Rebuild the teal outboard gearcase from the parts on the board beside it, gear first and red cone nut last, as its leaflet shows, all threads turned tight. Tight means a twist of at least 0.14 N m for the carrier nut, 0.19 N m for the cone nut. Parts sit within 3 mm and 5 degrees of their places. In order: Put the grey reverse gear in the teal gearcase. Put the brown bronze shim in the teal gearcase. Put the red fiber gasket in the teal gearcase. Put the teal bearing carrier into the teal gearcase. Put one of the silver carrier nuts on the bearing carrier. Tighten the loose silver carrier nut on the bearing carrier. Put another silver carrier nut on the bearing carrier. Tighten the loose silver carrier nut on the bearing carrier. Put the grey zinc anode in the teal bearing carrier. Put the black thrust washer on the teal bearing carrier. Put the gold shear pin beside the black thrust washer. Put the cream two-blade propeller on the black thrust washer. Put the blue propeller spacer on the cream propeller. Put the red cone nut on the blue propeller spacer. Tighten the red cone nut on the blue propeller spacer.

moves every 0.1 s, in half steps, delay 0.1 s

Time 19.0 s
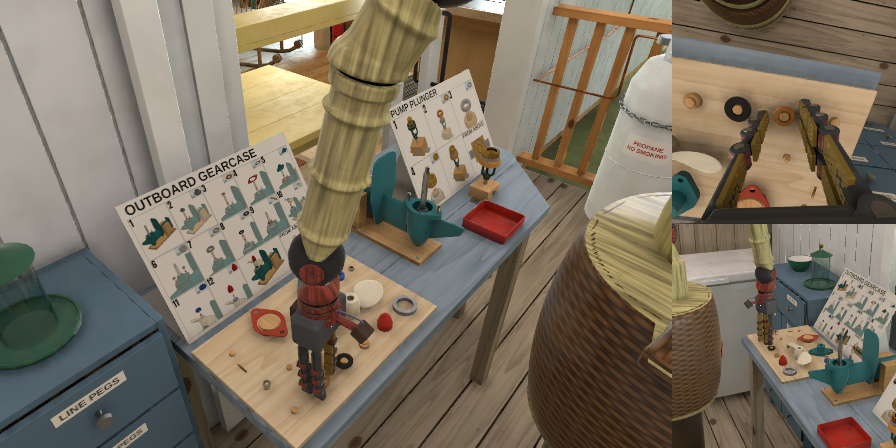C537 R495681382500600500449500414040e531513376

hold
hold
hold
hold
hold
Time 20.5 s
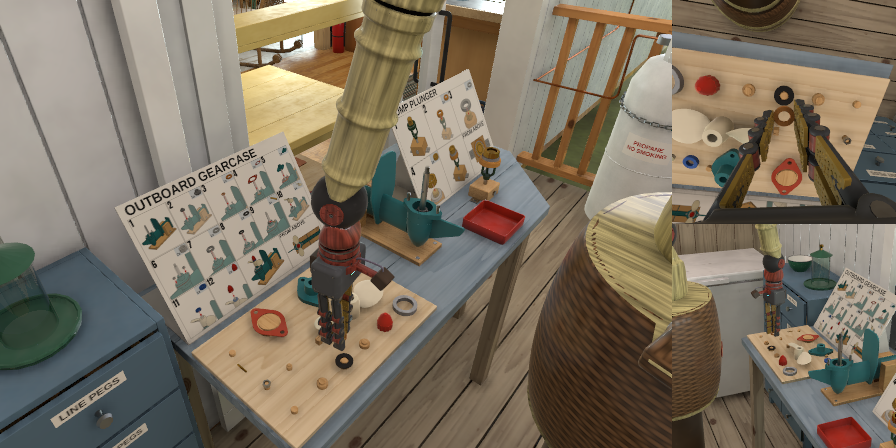C537 R505663399499600499446499416026e542496387

R551448583502506500500
R551448585502506498500
R551446585502504498500
R551446585502504498500
R551446587502506500500
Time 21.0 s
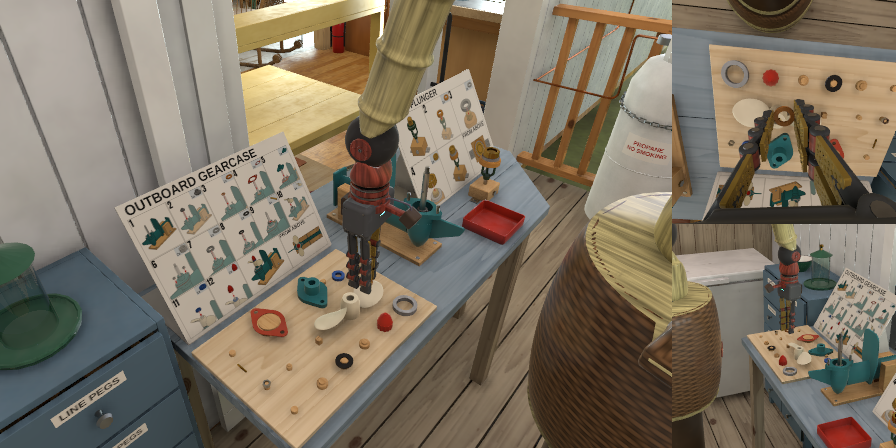C537 R518651421499600500443499418026e556485400

R551448585502506500500
R551448585502506498500
R551448585502506498500
R551448587
R553448587502504498500
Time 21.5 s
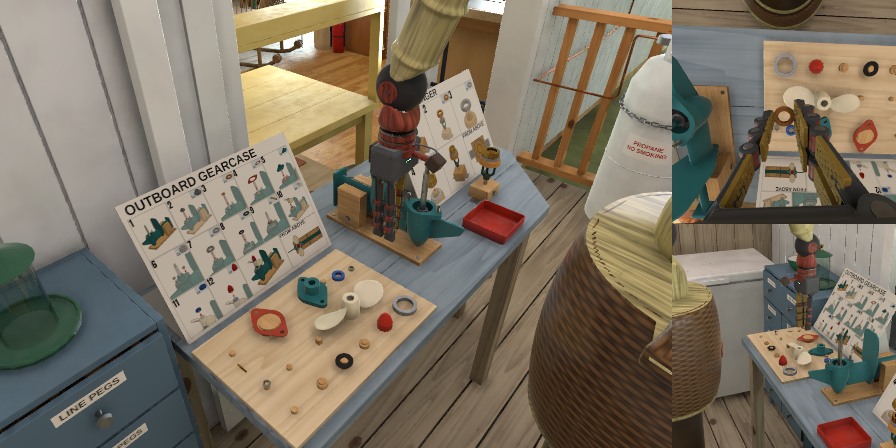C537 R531638443499600500439499421026e570477409

R551446587502506498500
R551446585502506500500
R551452587500506500500
R552456591500506498500
R552464589502504498500
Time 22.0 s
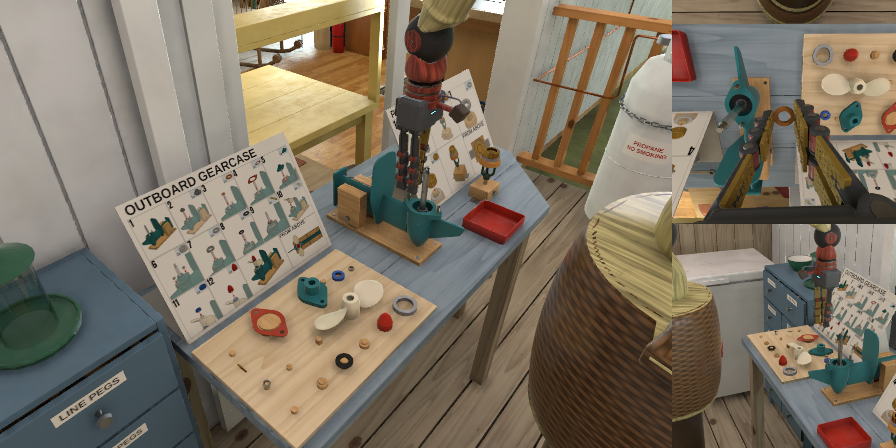C537 R544626466499600499435499424026e582472416

R548474582502504498500
R540488563502504500500
R528500543
R515506523
hold
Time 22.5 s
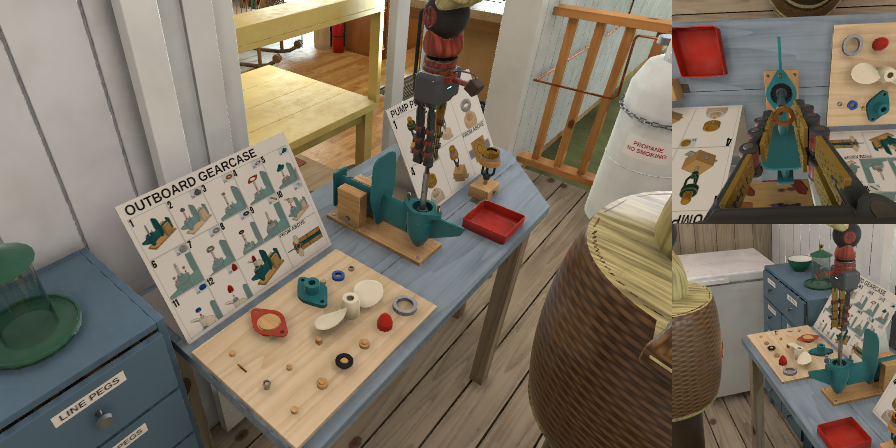C537 R553624480499600500433499426026e587473422

hold
hold
hold
hold
R502508500500502500500
R500518500500502498500
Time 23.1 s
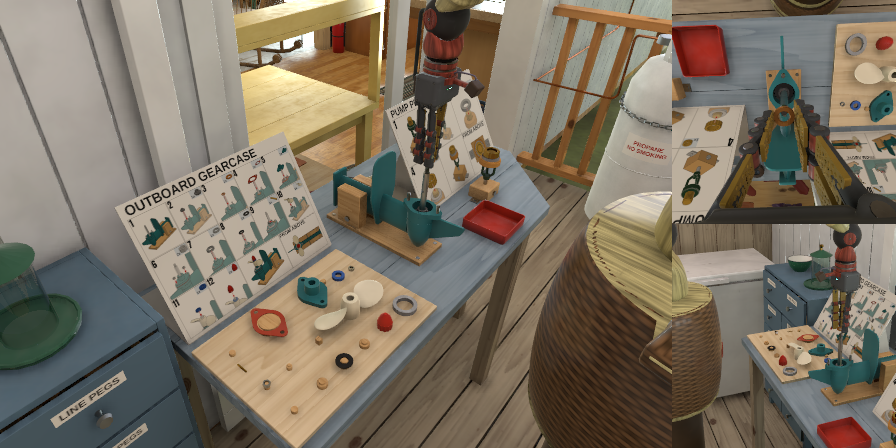C537 R553624481500600500433500426026e587474422

R500524500
R500522502
R504522499
R505524497
R503532497
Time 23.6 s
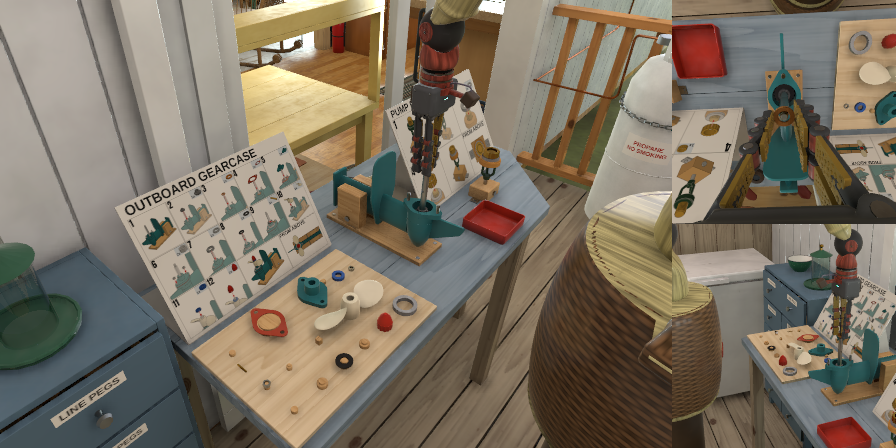C537 R552631481501600500432501426026e585478426

R503544497
R502556500
R502562500
R502562500
R502556500
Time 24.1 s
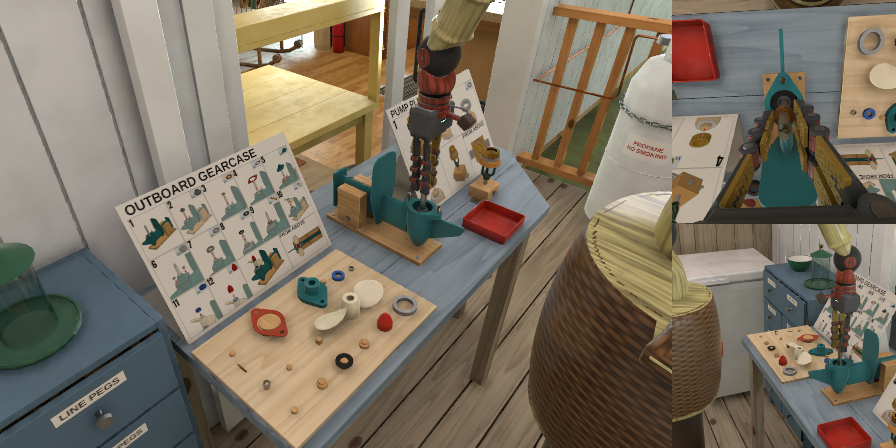C537 R552644481501600499432500426026e581488432

R503542497
R503528497
R502512500
R502502500
hold
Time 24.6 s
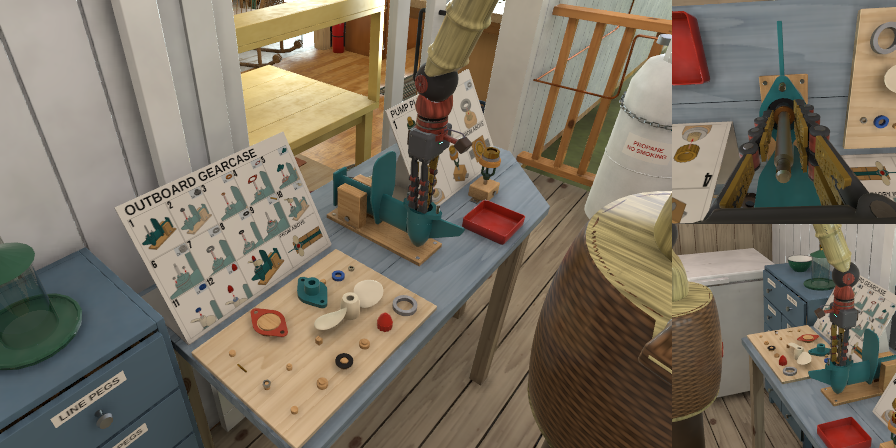C537 R553653481501600500433500426026e579493435

hold
R502498500500500500540
R502498500500500500540
R502498500500500500540
R502498498500500500540
R502498498500500500540
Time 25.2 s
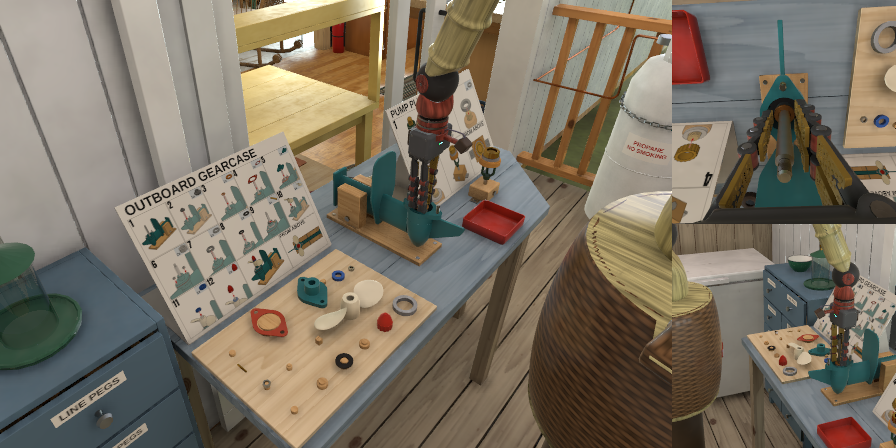C537 R553653481500600500432500426034e579493435

R502500498500500500539
hold
hold
hold
hold
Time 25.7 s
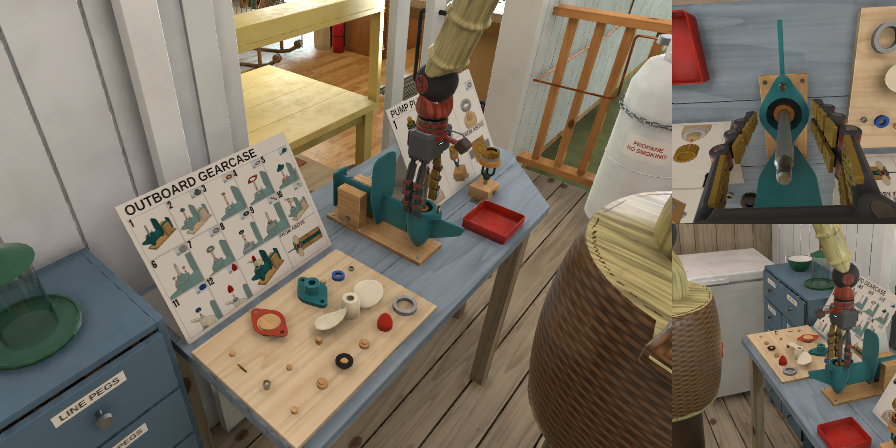C537 R552654481500600500432500426078e579493435

R504480499
R504454499
R502424500
R502404498
R500392498
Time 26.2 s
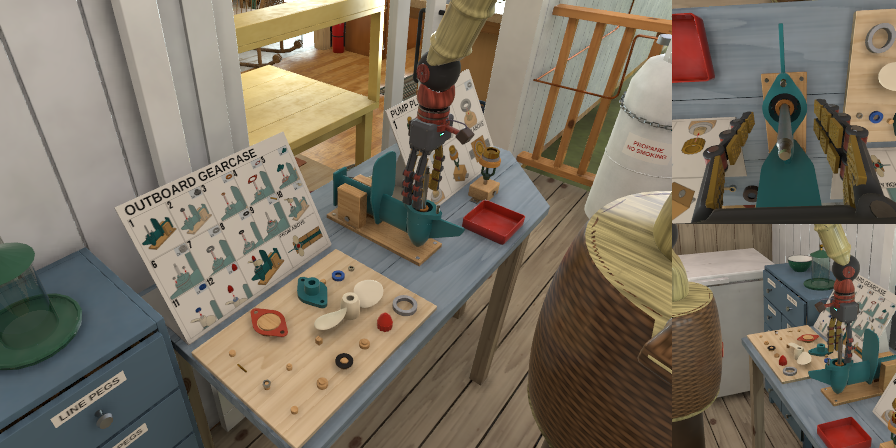C537 R553643481500600501433501426077e582484429

R497388497
R478408482
R450446458
R426484440
R414510434
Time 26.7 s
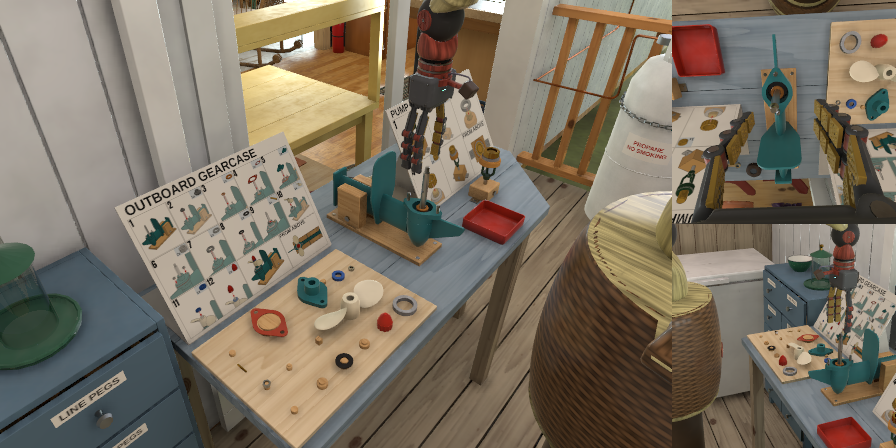C537 R546622475500600501432501426077e582473418

R414526433
R418536434
R423540437
R425544436
R425546436
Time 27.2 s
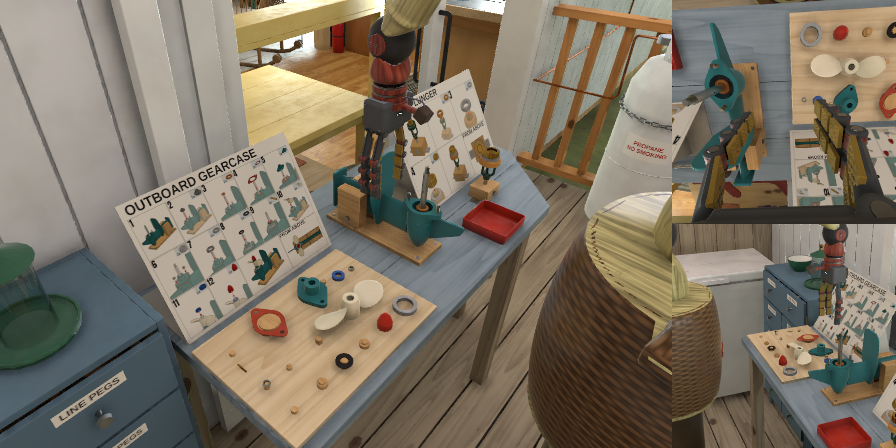C537 R523631459501600501432501426077e567479413

R423548437
R423548439
R421546439
R423546439
R423546437
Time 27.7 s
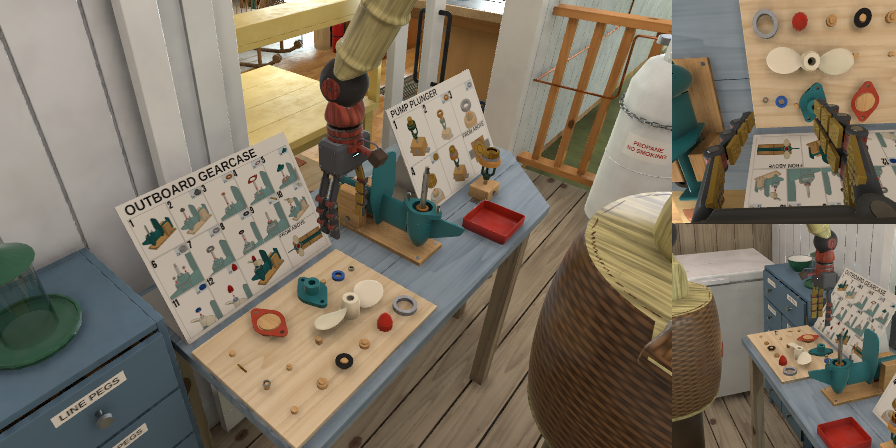C537 R503644443501600500432501426077e552490407

R425548436
R423546439
R423546439
R421546439
R426546440
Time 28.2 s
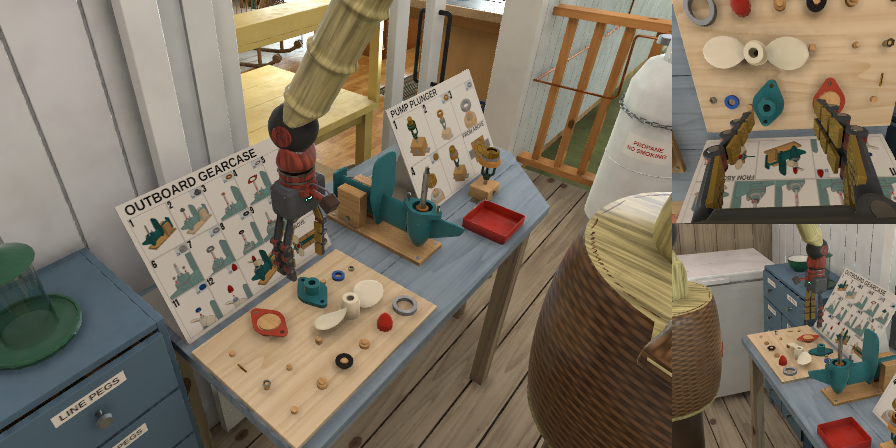C537 R482656427501600500432501426077e537504399

R431542445
R448536458
R470534476
R490524490
R500510498
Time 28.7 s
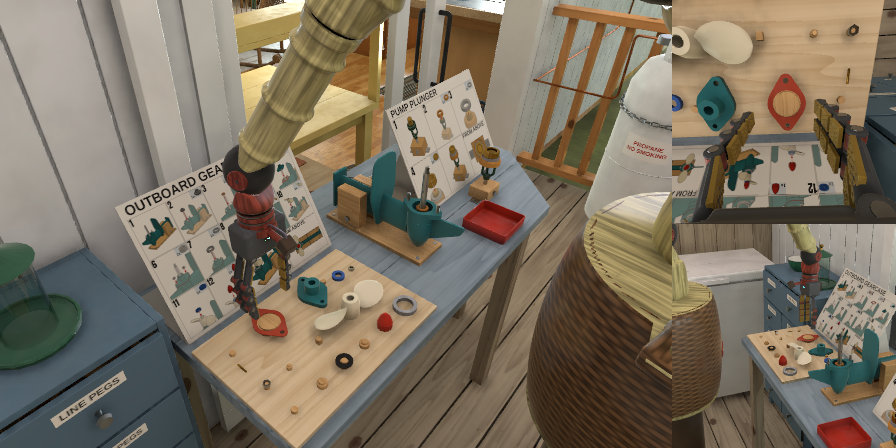C537 R468668417501600500432501426077e529516394

R502498500
hold
hold
R502516500500498502500
R502536502
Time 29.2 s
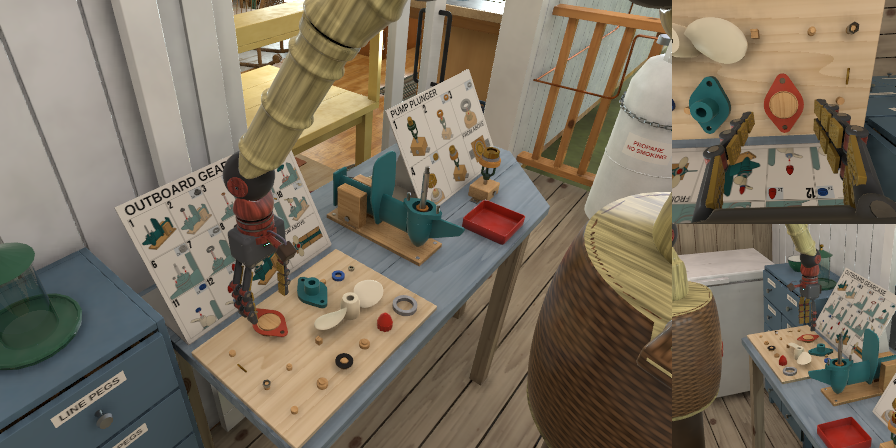C537 R468668417500600500433500426077e529517394

R506548501
R502544502
R504538499
R504526499
R504512499
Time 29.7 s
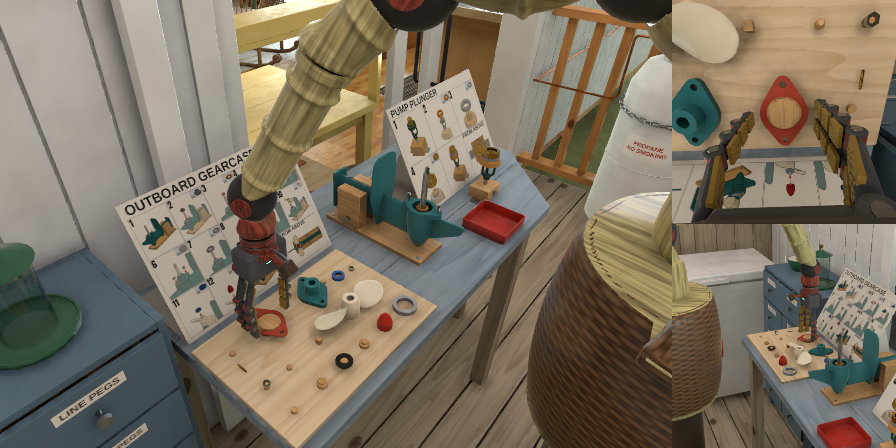C537 R468680417500600500433500426077e527526395

hold
hold
hold
R502496500500500500482
hold
hold
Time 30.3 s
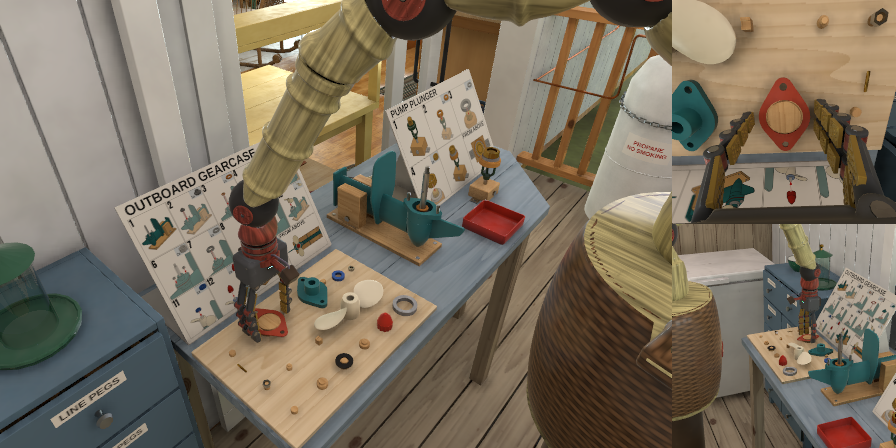C537 R468682417500600500433500426077e526527395

hold
hold
hold
hold
hold
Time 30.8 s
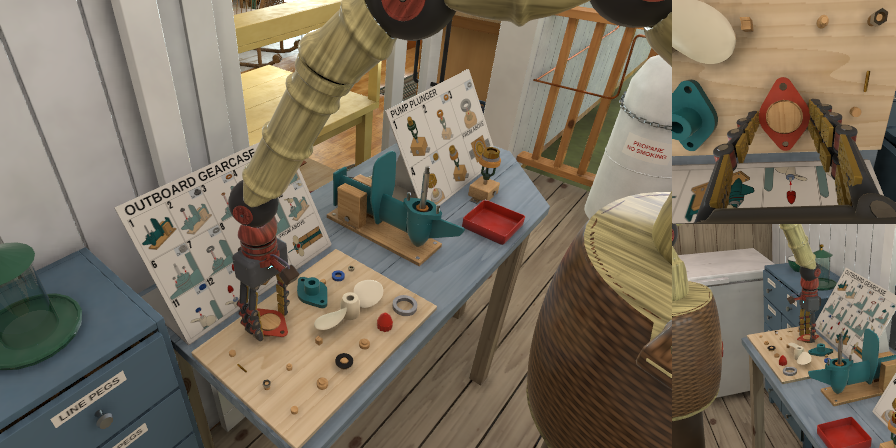C537 R468682417500600500433500426063e526526395

hold
hold
R504482499
R506456501
R521434514
R548430535
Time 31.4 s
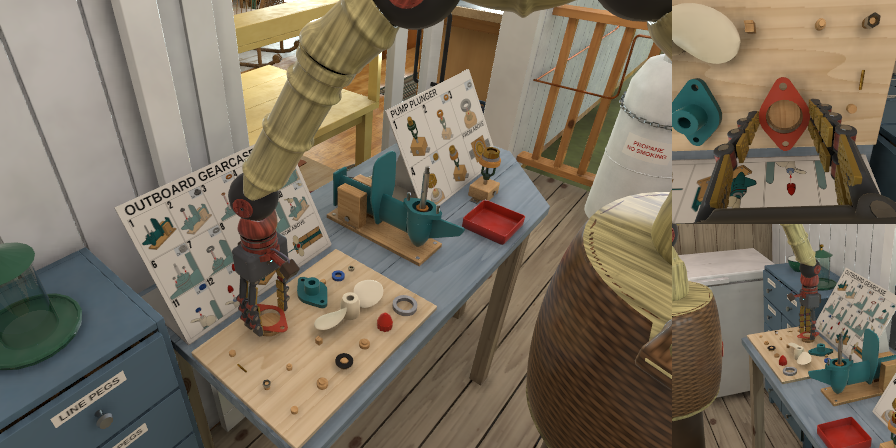C537 R469675418499600501433500426063e529520396

R570434550
R580438559
R582440558
R580440559
R580438559
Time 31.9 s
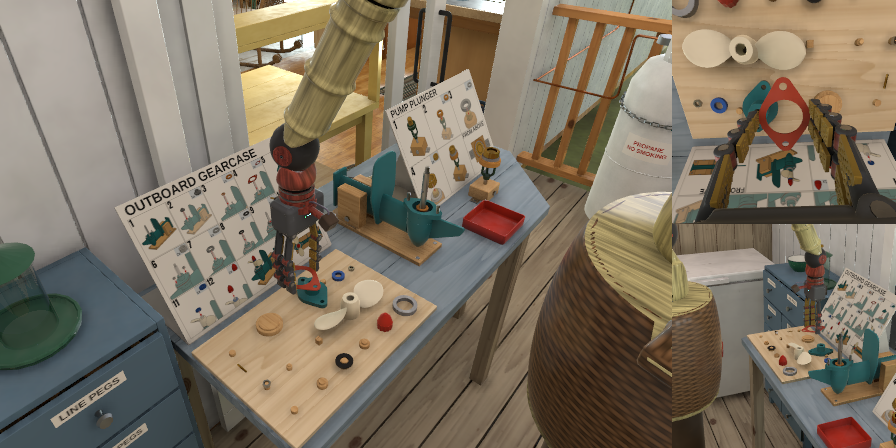C537 R488659432499600500433499426063e542502404

R582440558
R582440560
R582438560
R582438560
R582440560
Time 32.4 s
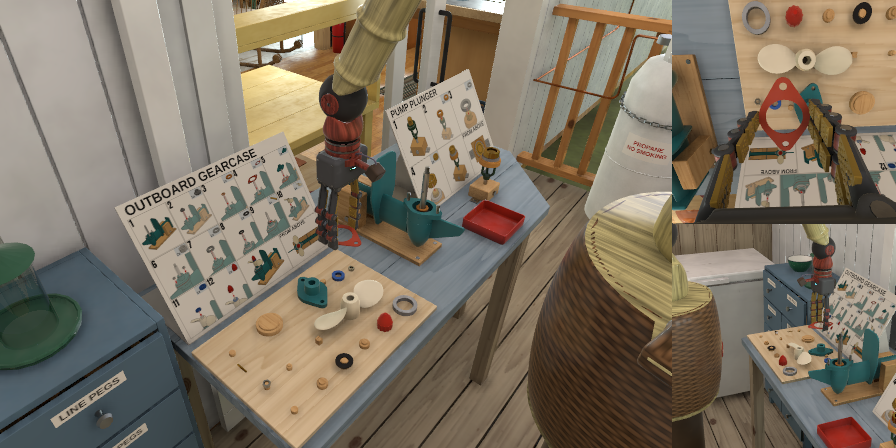C537 R509644448499600500433499426063e557488411

R580440560
R580438560
R582440560
R582442560
R585448564
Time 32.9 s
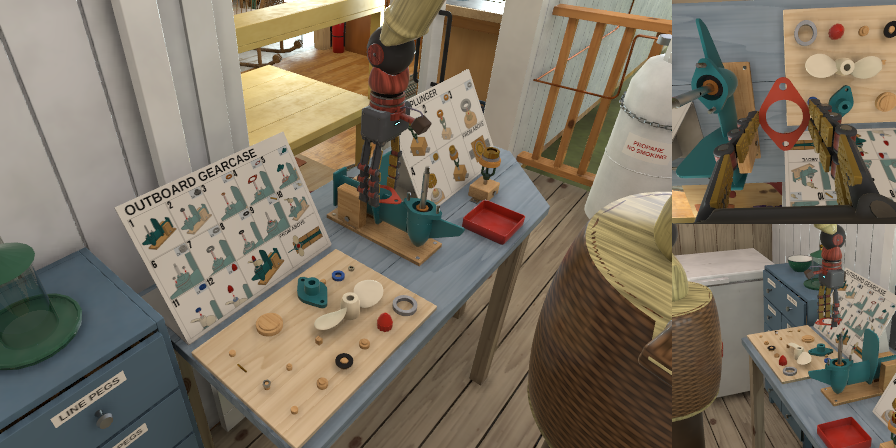C537 R530630463499600500433499426063e574477415

R588456565
R585468564
R580478560
R566492549
R546504533
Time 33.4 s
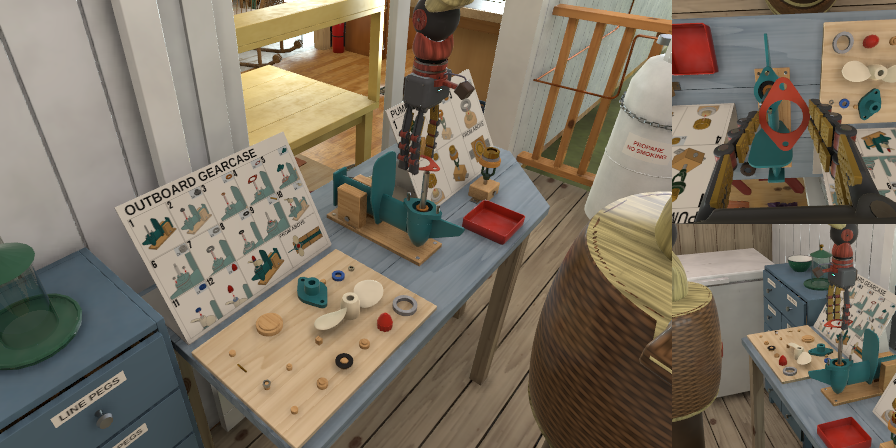C537 R550623478499600500433499426063e586473420

R526508517
hold
R502498500
hold
hold
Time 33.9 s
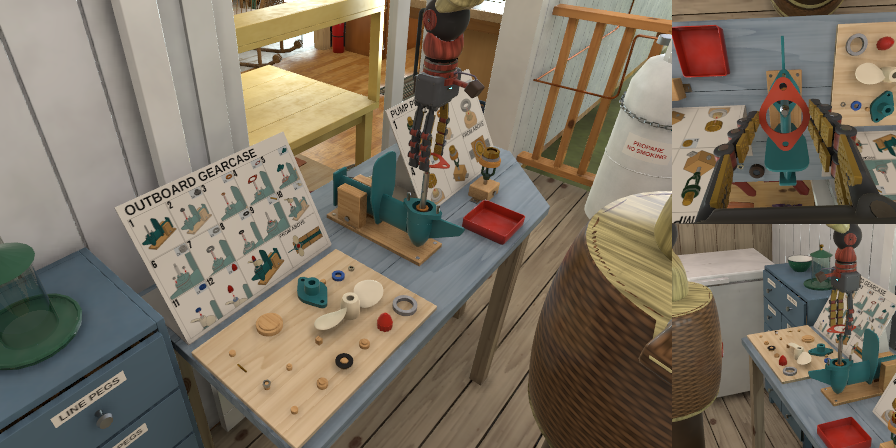C537 R553624480500600500433500426063e587474422

hold
R502508502
R502518502
R502526500
R502524500
R502524498
